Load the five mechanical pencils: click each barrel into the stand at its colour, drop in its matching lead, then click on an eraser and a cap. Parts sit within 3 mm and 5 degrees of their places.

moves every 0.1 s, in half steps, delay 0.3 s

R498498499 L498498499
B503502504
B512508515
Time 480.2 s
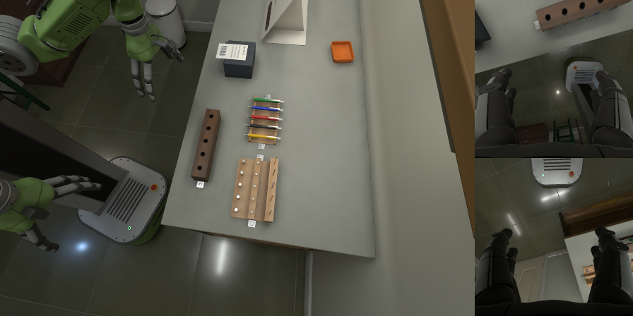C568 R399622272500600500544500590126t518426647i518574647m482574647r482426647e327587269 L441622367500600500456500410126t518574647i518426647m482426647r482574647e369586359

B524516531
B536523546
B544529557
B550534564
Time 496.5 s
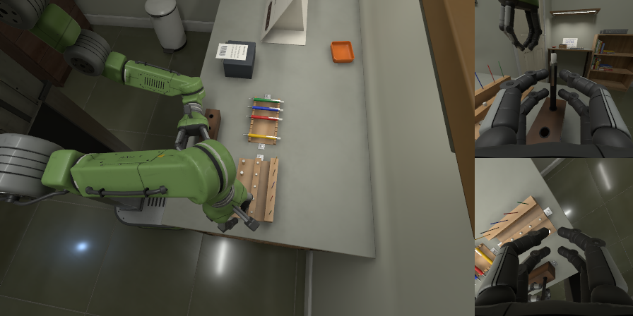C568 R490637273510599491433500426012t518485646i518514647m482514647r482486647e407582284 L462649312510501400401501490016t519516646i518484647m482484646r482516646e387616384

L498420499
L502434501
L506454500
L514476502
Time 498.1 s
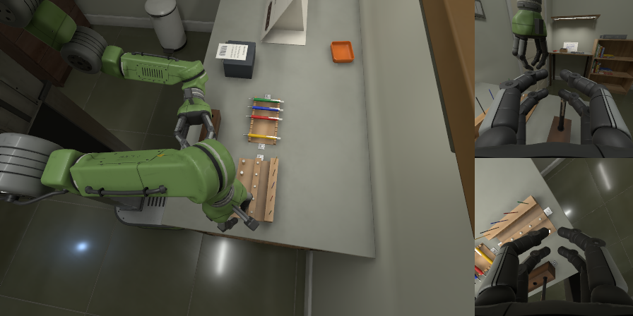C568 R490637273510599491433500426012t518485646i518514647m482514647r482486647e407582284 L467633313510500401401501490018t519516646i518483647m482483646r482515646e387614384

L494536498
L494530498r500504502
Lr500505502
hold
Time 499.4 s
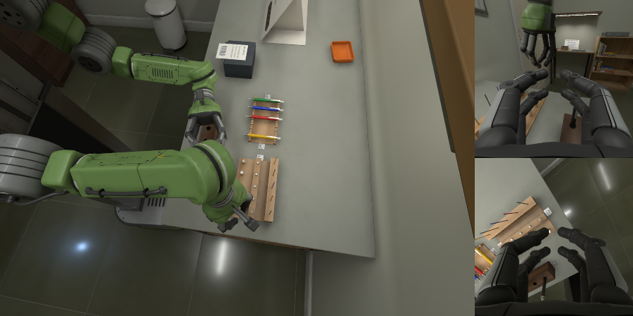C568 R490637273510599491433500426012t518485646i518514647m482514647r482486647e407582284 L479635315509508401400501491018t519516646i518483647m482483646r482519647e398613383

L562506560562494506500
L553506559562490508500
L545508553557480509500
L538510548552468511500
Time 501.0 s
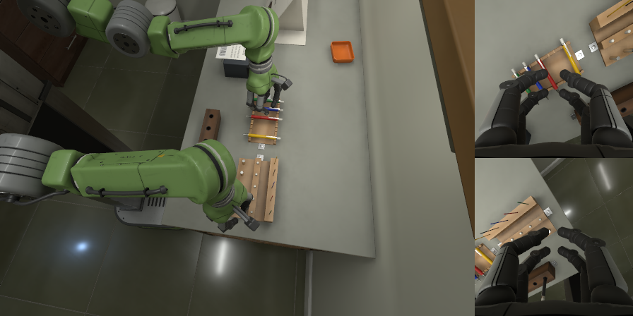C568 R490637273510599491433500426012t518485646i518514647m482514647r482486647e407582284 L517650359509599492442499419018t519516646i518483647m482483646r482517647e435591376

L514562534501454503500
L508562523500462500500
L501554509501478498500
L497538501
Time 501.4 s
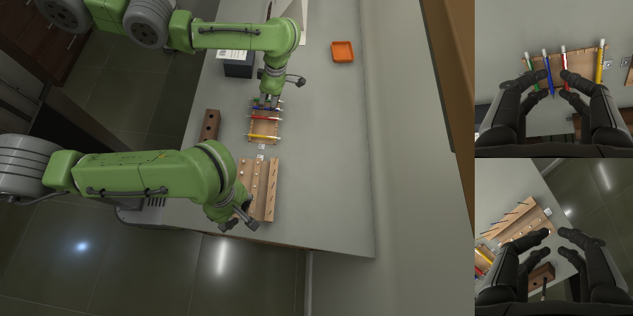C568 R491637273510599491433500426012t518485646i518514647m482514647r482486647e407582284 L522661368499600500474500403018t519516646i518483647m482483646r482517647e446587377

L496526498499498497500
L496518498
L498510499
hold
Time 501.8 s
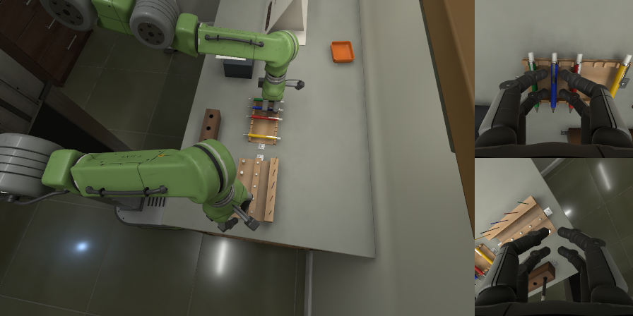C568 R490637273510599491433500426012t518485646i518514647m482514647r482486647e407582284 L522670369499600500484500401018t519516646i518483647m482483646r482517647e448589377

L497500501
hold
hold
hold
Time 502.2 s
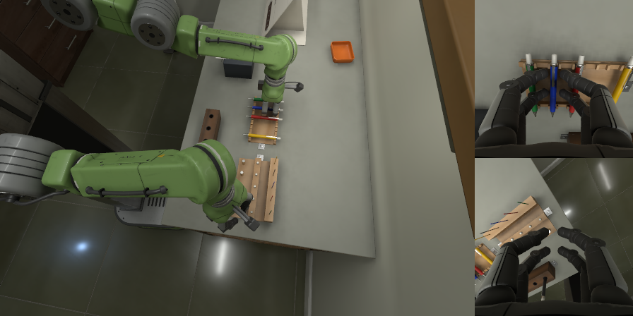C568 R490637273510599491433500426012t518485646i518514647m482514647r482486647e407582284 L522671369500600500484500401018t519516646i518483647m482483646r482517647e448589377

hold
Li500501500m500501500r500499500
Lt500496500i500505500m500504500r500495500
hold
Lt500496500i500505500m500505500r500495500
Lt500496500i500505500m500505500r500495500
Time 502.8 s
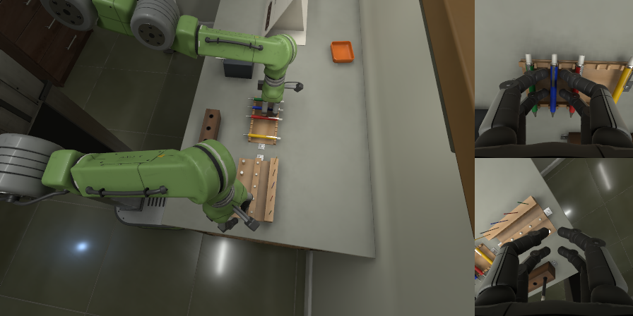C568 R490637273510599491433500426012t518485646i518514647m482514647r482486647e407582284 L522671369500600500484500401017t519516646i518483647m482484646r482517647e448589378

Lt500496500i500502500m500505500r500495500
Lt500498499i500505498m500504498r500495498
Lt500494497i500512495m500511495r500489495
Lt500490494i500518491m500517491r500483491
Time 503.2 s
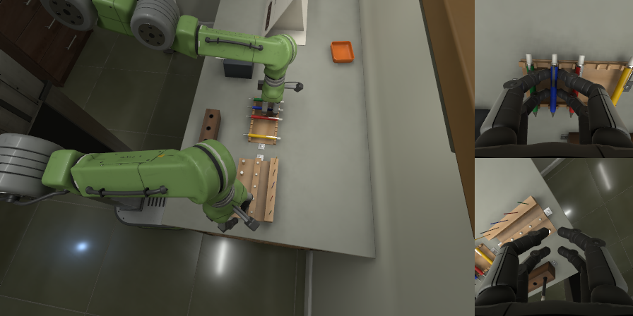C568 R490637273510599491433500426012t518485646i518514647m482514647r482486647e407582284 L522671369500600500484500401009t519512647i518488647m482488647r482512647e448589378

L498484499i500516492m500516492
L498464499m500515493
L494444493500516500500t500490496r500485493
L490430487500536500500i500514494
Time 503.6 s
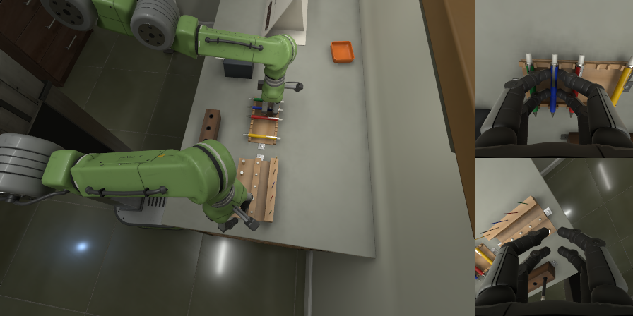C568 R490637273510599491433500426012t518485646i518514647m482514647r482486647e407582284 L522671369500600500484500401006t519511646i518489646m482489646r482511646e447589378

L484428476499550497500e476502494
L477436467495556491500
L473452461489556485500
L471462460483554478500
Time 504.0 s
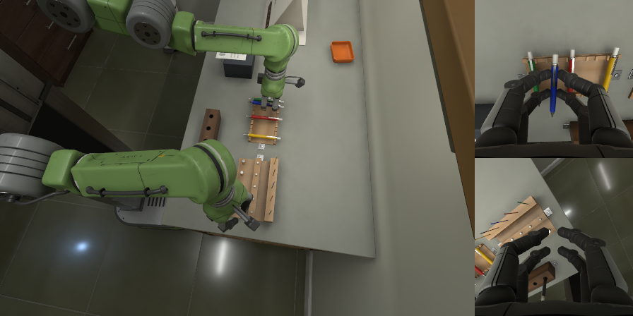C568 R490637273510599491433500426012t518485646i518514647m482514647r482486647e407582284 L521660367501600500469500405006t519511646i518490646m482489646r482511646e443588377

L469470461478552476500
L470474464473550476500
L471478464470548479500
L471484464466548482500
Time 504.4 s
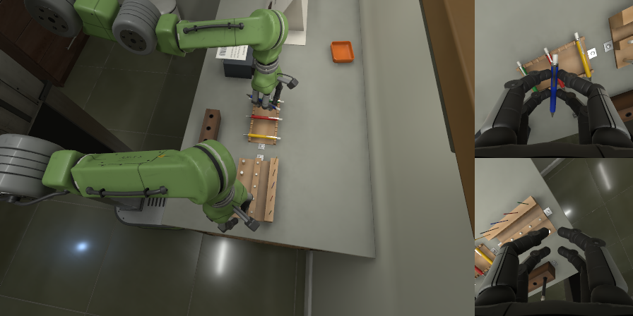C568 R490637273510599491433500426012t518485646i518514647m482514647r482486647e407582284 L516650359512599489435500424006t519511646i518490646m482489646r482511646e431594378

L470486464463548485500
L470488464460546486500
L468488463457544489500
L465490464456544492500
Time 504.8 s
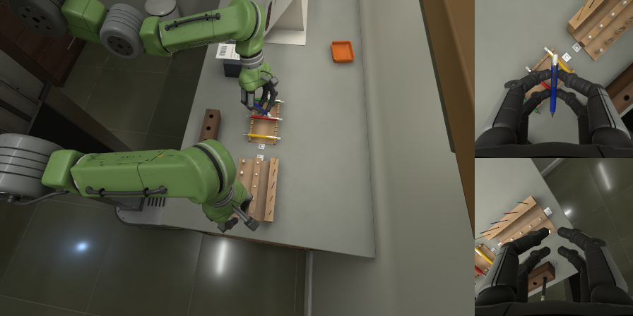C568 R490637273510599491433500426012t518485646i518514647m482514647r482486647e407582284 L511646351518591464413498450006t519511646i518490646m482489646r482511646e422599381

L465492464454542496500
L463494463452540500500
L458494461447530502500
L450496458444518505500
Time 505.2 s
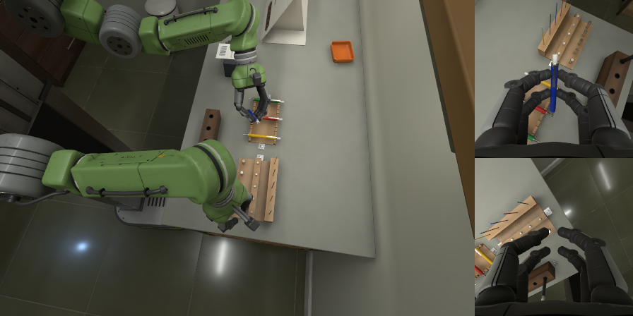C568 R490637273510599491433500426012t518485646i518514647m482514647r482486647e407582284 L504643343509575435402495481006t519511646i518490646m482489646r482511646e422600384

L439500455441508506500
L432500455439502507500
L426502459440500510500
L421504465443500511500
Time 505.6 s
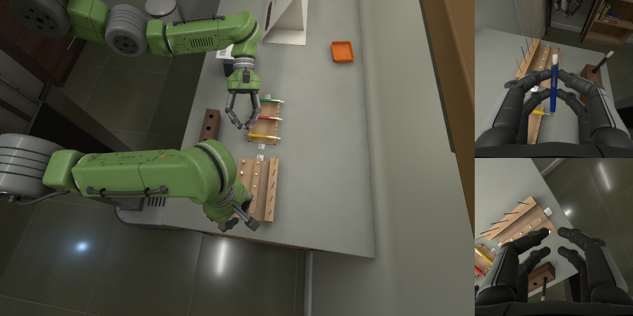C568 R491637273510599491433500426012t518485646i518514647m482514647r482486647e407582284 L495642333494547412400491502006t519511646i518490646m482489646r482511646e421603386

L422504474458500508500
L426504485474500506500
L438502494485500505500
L449502498494500504500
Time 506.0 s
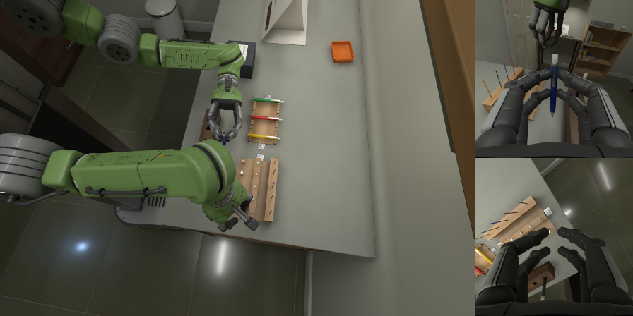C568 R490637273510599491433500426012t518485646i518514647m482514647r482486647e407582284 L480641325493509401401487506006t519511646i518490646m482489646r482511646e411609385

L467500501
hold
hold
hold
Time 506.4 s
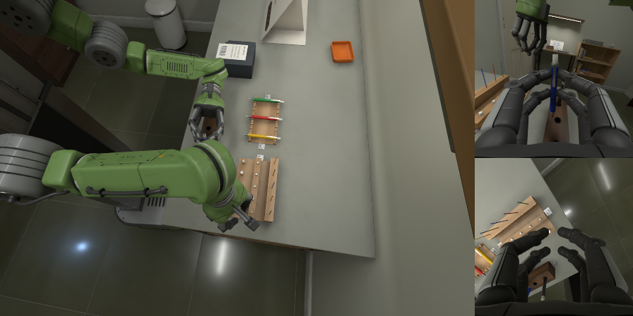C568 R490637273510599491433500426012t518485646i518514647m482514647r482486647e407582284 L469641324493500400401485507006t519511646i518490646m482489646r482511646e401611384

hold
hold
hold
L496510500501502503500
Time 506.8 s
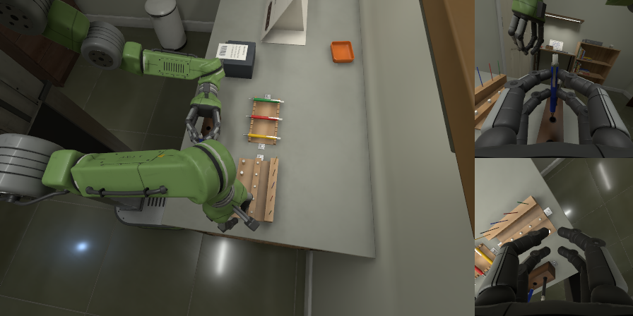C568 R491637273510599491433500426012t518485646i518514647m482514647r482486647e407582284 L468641324493500400401484507006t519511646i518490646m482489646r482511646e402611384

L494522500
L494526500501500503500
L494524500
L493520501
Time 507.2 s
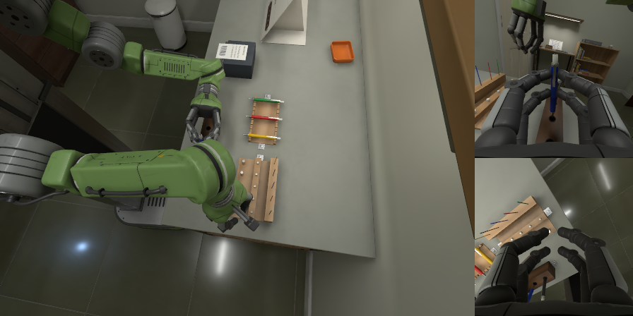C568 R490637273510599491433500426012t518485646i518514647m482514647r482486647e407582284 L467643324492500400402483508006t519511646i518490646m482489646r482511646e402611384

L493516501
L496512500
L498508499
L500504500501500498500
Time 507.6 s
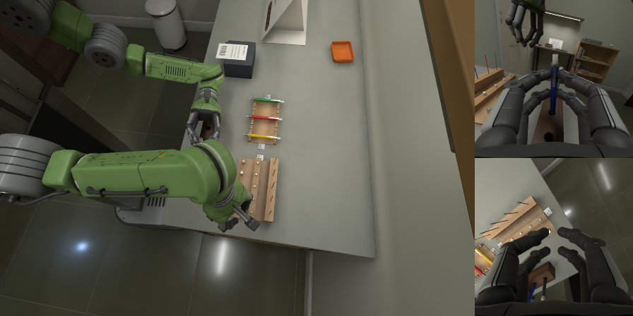C568 R490637273510599491433500426012t518485646i518514647m482514647r482486647e407582284 L467648324492500400402482508006t519511646i518490646m482489646r482511646e403612385

L500502500502500496500
L496502500501500492500
L491500501499500487500
L488502502497500481500r500484492
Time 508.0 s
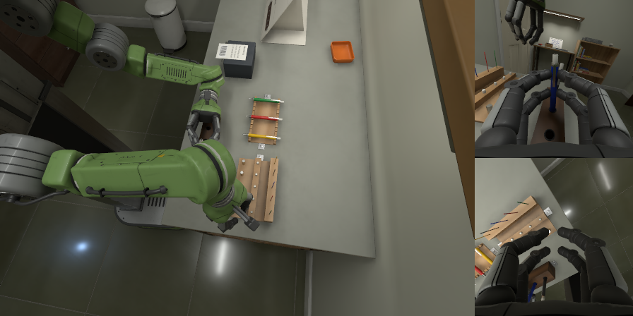C568 R490637273510599491433500426012t518485646i518514647m482514647r482486647e407582284 L467649324492501400402484508006t519511646i518490646m482489646r482511646e404612385

L487502501498500480500
L489502500499500487500
L496502500500500494500
L497502501
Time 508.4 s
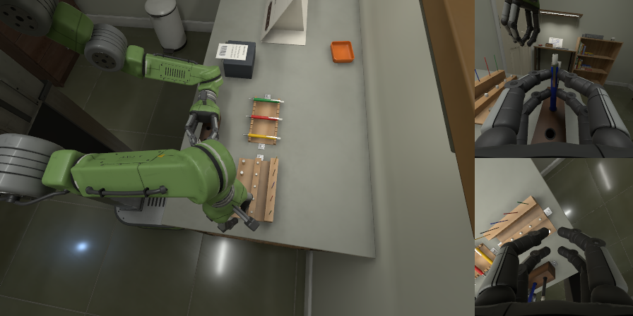C568 R490637273510599491433500426012t518485646i518514647m482514647r482486647e407582284 L465649324492501400400495508006t519512646i518490646m482489646r482511646e402613385

hold
hold
L498498499500500500500
hold
hold
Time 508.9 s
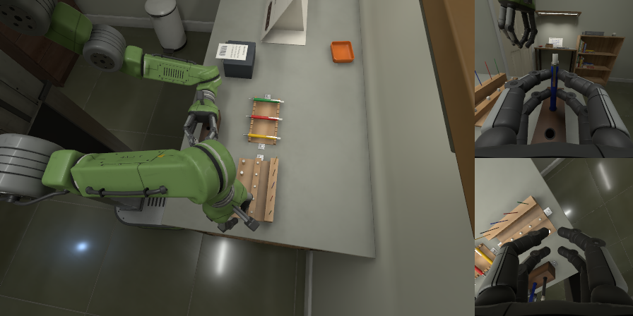C568 R490637273510599491433500426012t518485646i518514647m482514647r482486647e407582284 L465649324493501400400498507006t519511646i518490646m482489646r482511646e401613384

L499500502
Lt500494498i500508497m500509497r500490496
Lt500499500i500501500m500502500r500498500
Lt500501500i500499500m500499500r500501500
Lt500501500i500499500m500499500r500501500
Lt500502499i500498499m500498499r500502499
Lt500502499i500498499m500498499r500502499
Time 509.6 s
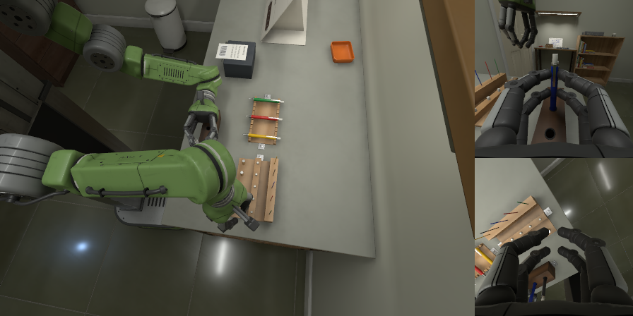C568 R490637273510599491433500426012t518485646i518514647m482514647r482486647e407582284 L465649324493501400400498507009t519513647i518488647m482488646r482513647e401613385

Lt500502500i500498500m500498500
Li500497500m500498500r500503500
L498486499t500501501i500497501m500498501
L496458498m500498501
L496432500t500501500
L496420500i500499500m500499500
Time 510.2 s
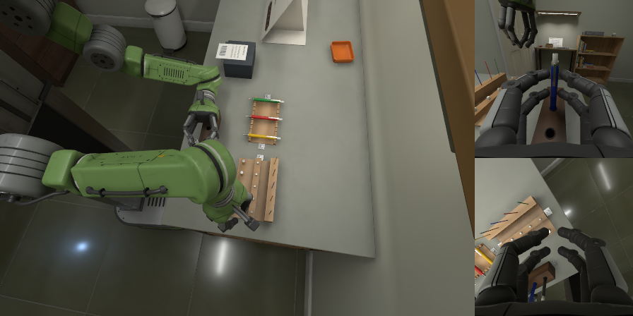C568 R490637273510599491433500426012t518485646i518514647m482514647r482486647e407582284 L465649324493501400400498507015t519516646i518485646m482485646r482516646e401613384

L500426500m500499500
L504444500
L512464498
L518482499
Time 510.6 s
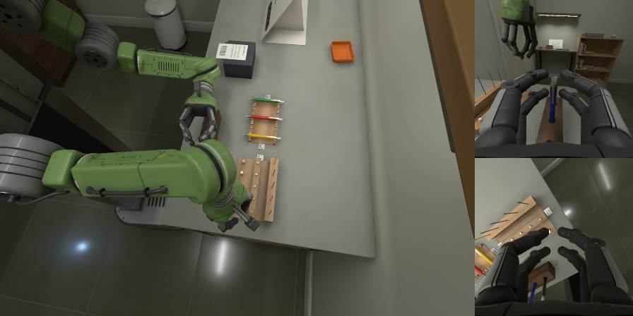C568 R490637273510599491433500426012t518485646i518514647m482514647r482486647e407582284 L464636324493502400400498507017t519517646i518484647m482484647r482517646e395610384

L522494498
L513500499
L504504500
L497510501
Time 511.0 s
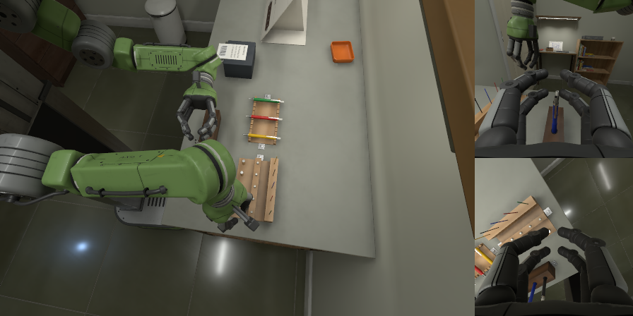C568 R490637273510599491433500426012t518485646i518514647m482514647r482486647e407582284 L467630324493501400400498507018t519517646i518483646m482483647r482517646e398609384

L497514501
L497516501
L498520499
L498522499r500500501
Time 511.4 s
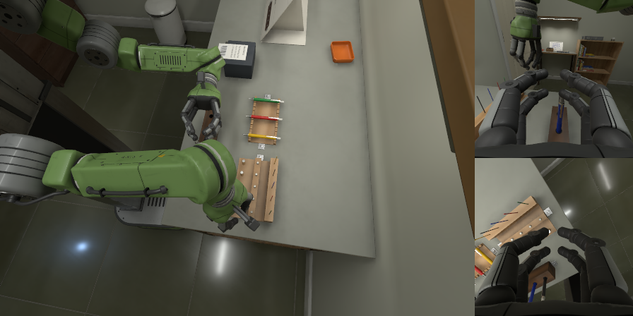C568 R490637273510599491433500426012t518485646i518514647m482514647r482486647e407582284 L469631324492501400400498508018t519517646i518483646m482483647r482517646e399610384

L498522499
L496528500
L494530500
L494528500
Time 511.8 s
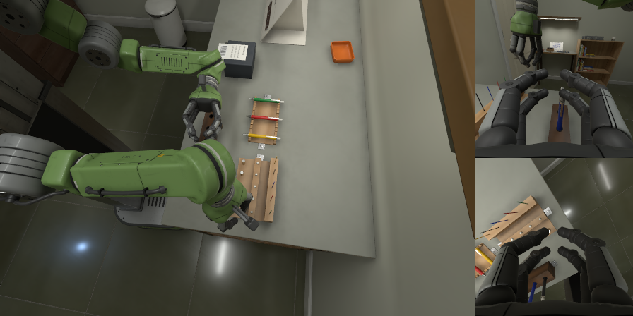C568 R490637273511599491433500426012t518485646i518514647m482514647r482486647e407582284 L469634324493500400400498507018t519517646i518483646m482483647r482517647e401610384

L496526500
hold
Lr500500499
hold
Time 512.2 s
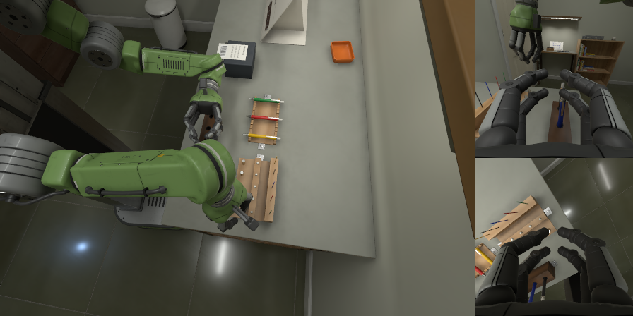C568 R490637273510599491433500426012t518485646i518514647m482514647r482486647e407582284 L469637324493500400400498507018t519517646i518483646m482483647r482517647e402611384

hold
L494496500
L500480500
L532480502
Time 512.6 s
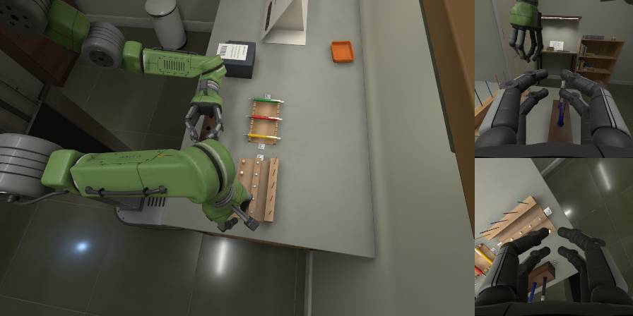C568 R490637273511599491433500426012t518485646i518514647m482514647r482486647e407582284 L469638324493500400400498507018t519517646i518483646m482483647r482517646e402611384

L568486509505500498500
L589496526523500497500
L591500542545500495500
L582502553557500493500
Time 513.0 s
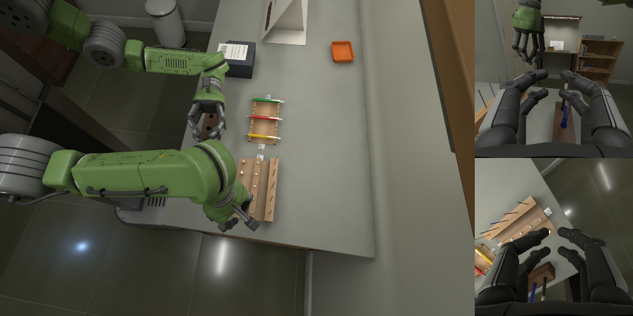C568 R490637273511599491433500426012t518485646i518514647m482514647r482486647e407582284 L476635324492502400400498508018t519517646i518483646m482483647r482517646e407610385

L570502555561500493500
L559506555561498495500
L553506555560492497500
L544508551555480499500
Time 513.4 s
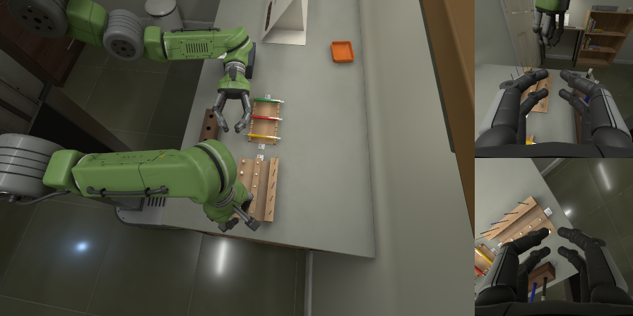C568 R491637273510599491433500426012t518485646i518514647m482514647r482486647e407582284 L493637334492536407400499508018t519517646i518483646m482483647r482517646e422603387

L537506546550468499500
L530508543545462501500
L525510539544458503500
L525512539543456507500
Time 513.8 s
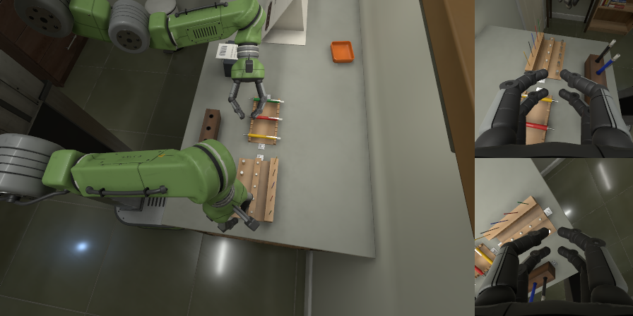C568 R491637273510599491433500426012t518485646i518514647m482514647r482486647e407582284 L504640346502568427400498495018t519517646i518483646m482483647r482517646e425599386

L526514537539456510500
L526516537536456513500
L524518536534454516500
L524518536534452518500
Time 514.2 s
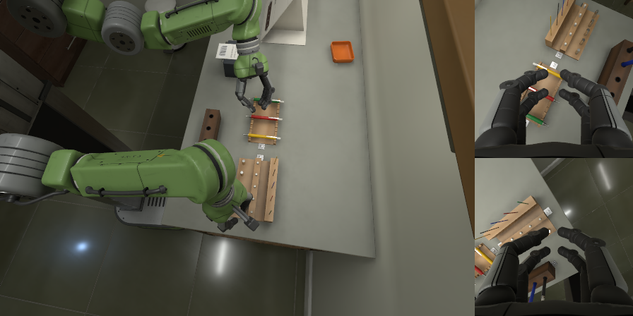C568 R490637273510599491433500426012t518485646i518514647m482514647r482486647e407582284 L510643355516587453406499466018t519517646i518483646m482483647r482517646e423598384

L524520536531452519500
L523522538528452520500
L523526540525452523500
L523532540520450524500
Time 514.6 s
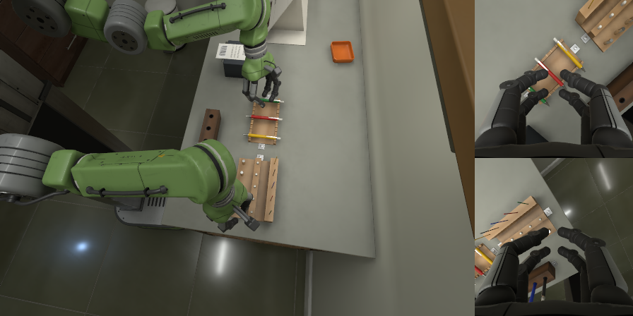C568 R490637273510599491433500426012t518485646i518514647m482514647r482486647e407582284 L516647364515597480423499437018t519517646i518483646m482483647r482517646e429595381

L523536540517448522500
L519544538509448515500
L515552537504450506500
L510558528502454501500
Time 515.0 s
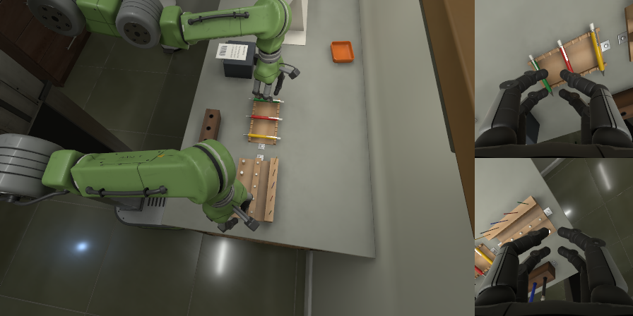C568 R490637273511599491433500426012t518485646i518514647m482514647r482486647e407582284 L521653372502600498450499414018t519517646i518483646m482483647r482517646e442588380

L504556517501462498500
L500548506499476497500
L497536501
L498526499
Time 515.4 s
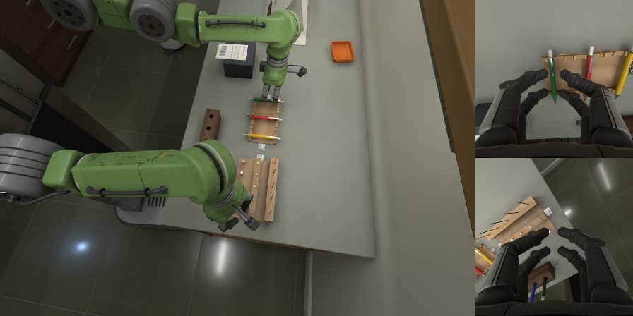C568 R490637273510599491433500426012t518485646i518514647m482514647r482486647e407582284 L524664378499600500480500402018t519517646i518483646m482483647r482517646e448587381

L496520498
L496510498
hold
hold
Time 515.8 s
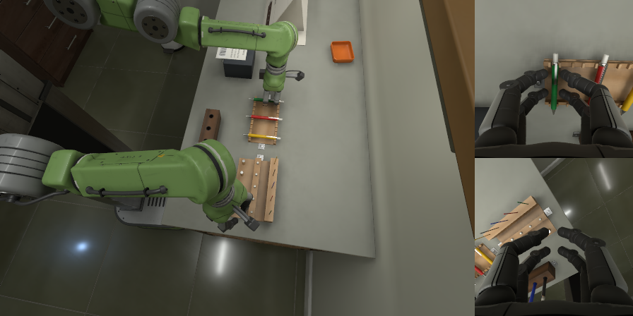C568 R490637273510599491433500426012t518485646i518514647m482514647r482486647e407582284 L524671379499600500484500401018t519517646i518483646m482483647r482517646e449588382

hold
hold
Lt500495500i500505500m500505500r500496500
hold
Li500505500m500505500
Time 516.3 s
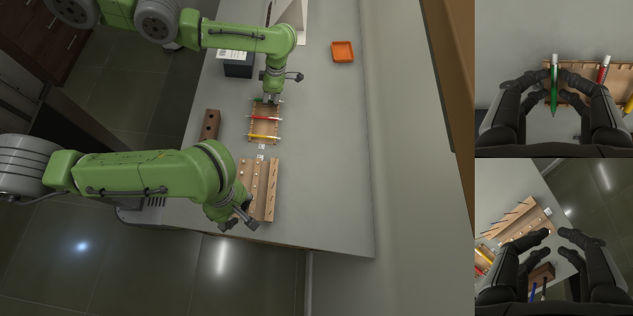C568 R490637273510599491433500426012t518485646i518514647m482514647r482486647e407582284 L524671379500600500484500401018t519517646i518483646m482483647r482517646e449588382

Lt500495500i500505500m500505500r500496500
Lt499500500i500501500m500505500r500496501
Lm500500499r500499501
Lt500495498i500507497m500507497r500495498
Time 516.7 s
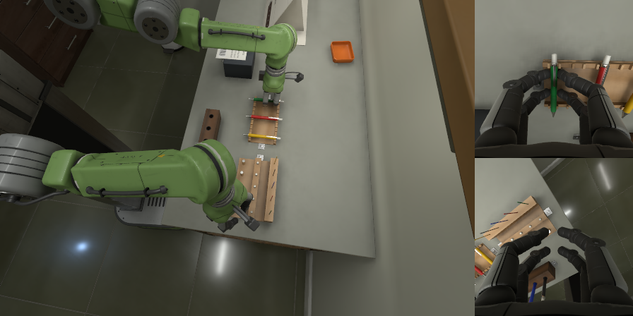C568 R490637273510599491433500426012t518485646i518514647m482514647r482486647e407582284 L524671379500600500484500401009t519512647i518487647m482488647r482513646e449588382

Lt501490496i500514494m500513494r500489494
Lt501487495i500518492m500518492r500484492
hold
L497488501
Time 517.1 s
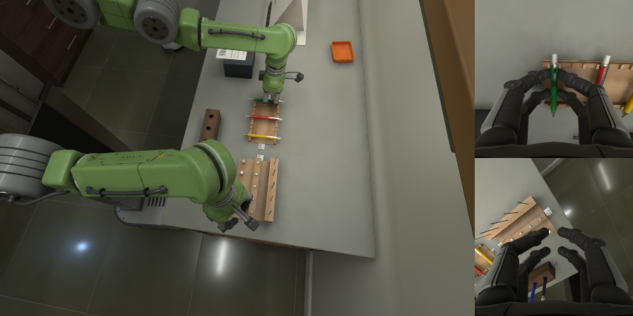C568 R490637273510599491433500426012t518485646i518514647m482514647r482486647e407582284 L524671379500600500484500401007t518511647i518489646m482489647r482512646e449588382

L498470499
L497448497500510500500e492496499
L492434488500532500500
L485430479499548497500
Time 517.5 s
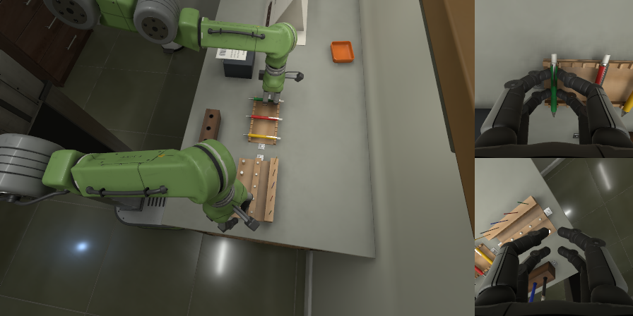C568 R491637273510599491433500426012t518485646i518514647m482514647r482486647e407582284 L524669379500600500484500401005t519510646i518489646m482490646r482511646e448588382

L478436469497556492500
L473448465491556485500
L470458462484554480500
L470468464479552478500
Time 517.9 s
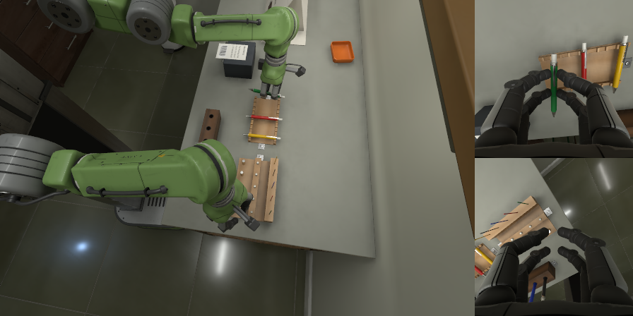C568 R491637273510599491433500426012t518485646i518514647m482514647r482486647e407582284 L521656375503600499457500410005t519510646i518489646m482490646r482511646e442589381

L470474464473550476500
L471478464471548477500
L471482466467548480500
L471484466464548483500
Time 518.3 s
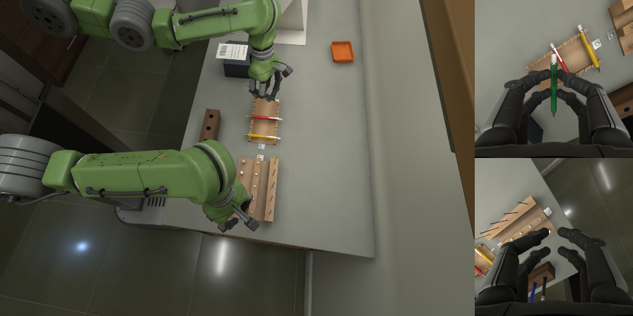C568 R490637273510599491433500426012t518485646i518514647m482514647r482486647e407582284 L516648367515597482427499432005t519510646i518489646m482490646r482511646e429594382

L469486465460548486500
L467488465458546487500
L467490465456544491500
L465492464454542496500
